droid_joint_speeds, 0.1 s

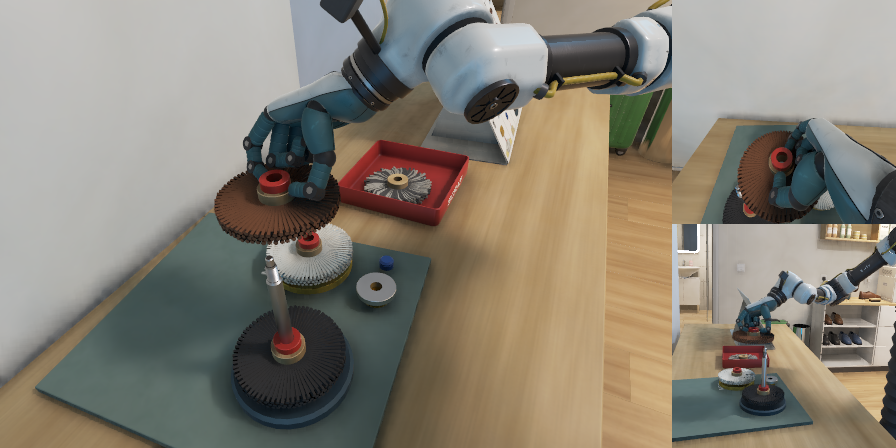R joints -2 49 105 22 -56 85, 499 -470 1003, 46 32 -83, 57 -82 0, 21, tips 17 22 107, 18 70 108, 6 45 63, -10 42 56, -22 42 51. Torso joints 435. Base. Camera 513 -91 1250, -15 -77 -62, -97 24 -6

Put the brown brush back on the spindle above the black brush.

[0.40, -0.79, 0.07, -0.49, -0.49, -0.39, 0.94, 0.000, 0.000, 0.000, 0.000, 0.000, 0.000, 0.000, 0.000, 0.000, 0.000, 0.000, 0.000, 0.000, 0.000, 0.000, 0.000, 0.000, 0.000, 0.00]
